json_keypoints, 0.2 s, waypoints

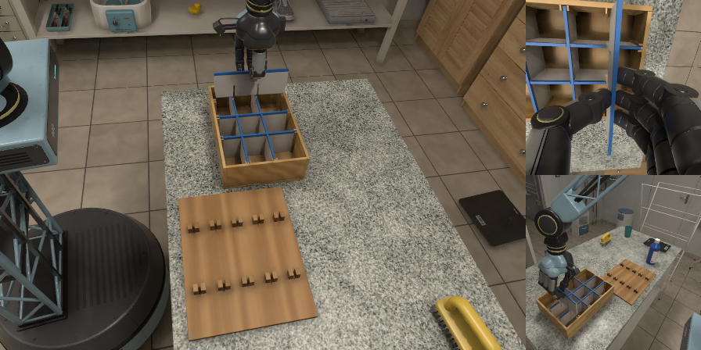R 650 58 1028, 1 10 -99, 10 99 10, 0, tips 0 -12 175, 30 9 177, 0 9 178, -30 9 178. Camera 385 -697 1610, 25 57 -79, 95 -30 8
{"arm": {"points": [648.3, 45.5, 1146.9, 648.5, 47.8, 1026.5, 650.6, 67.6, 1028.6], "thumb": [0.0, -12.3, 174.8], "index": [30.3, 9.3, 177.2], "middle": [0.0, 8.9, 177.6], "ring": [-30.3, 8.8, 177.5]}}

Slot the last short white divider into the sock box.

{"arm": {"points": [646.3, 44.1, 1140.7, 646.6, 47.1, 1020.3, 648.5, 66.9, 1022.5], "thumb": [0.0, 8.1, 164.4], "index": [30.3, 0.0, 173.1], "middle": [0.0, -1.8, 172.9], "ring": [-30.3, -1.7, 172.9]}}
